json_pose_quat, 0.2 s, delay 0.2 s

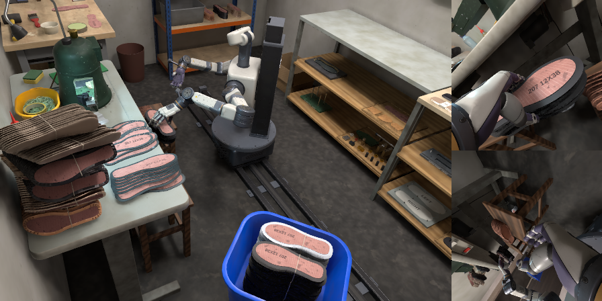R 519 -25 529, -3 95 31, 11 31 -94, 47, tips 15 16 124, 21 78 125, 4 77 125, -12 78 122, -27 80 110. L 397 533 579, 25 22 -94, -72 -61 -33, 82, tips 15 -4 124, 21 -110 123, 4 -92 126, -12 -91 121, -27 -95 107. Base. Camera -181 1946 1706, 11 -75 -65, -98 -20 6
{"right": {"position": [0.519, -0.025, 0.529], "rotation": [0.809, -0.585, -0.044, -0.035], "gripper": 0.047, "thumb": [0.015, 0.016, 0.124], "index": [0.021, 0.078, 0.125], "middle": [0.004, 0.077, 0.125], "ring": [-0.012, 0.078, 0.122], "little": [-0.027, 0.080, 0.110]}, "left": {"position": [0.397, 0.533, 0.579], "rotation": [0.154, -0.895, 0.413, -0.071], "gripper": 0.082, "thumb": [0.015, -0.004, 0.124], "index": [0.021, -0.110, 0.123], "middle": [0.004, -0.092, 0.126], "ring": [-0.012, -0.091, 0.121], "little": [-0.027, -0.095, 0.107]}, "base": [0.000, 0.000, 0.000]}

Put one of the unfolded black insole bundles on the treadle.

{"right": {"middle": [0.004, 0.078, 0.125]}, "left": {"position": [0.405, 0.563, 0.489], "rotation": [0.161, -0.892, 0.416, -0.075], "gripper": 0.067, "thumb": [0.017, -0.047, 0.116], "index": [0.020, -0.098, 0.126], "middle": [0.006, -0.082, 0.125], "little": [-0.028, -0.096, 0.107]}}
